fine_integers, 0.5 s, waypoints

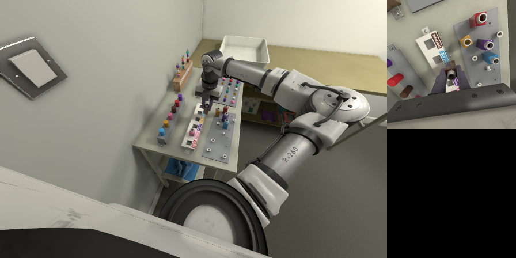R 724 85 97, 0 0 -100, -15 -99 0, 24. Camera 242 20 543, 59 16 -79, 27 -96 0
72435,8509,9676,-31301,2372,75,2360

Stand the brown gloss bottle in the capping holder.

79383,12294,8329,-31380,55,-76,1798
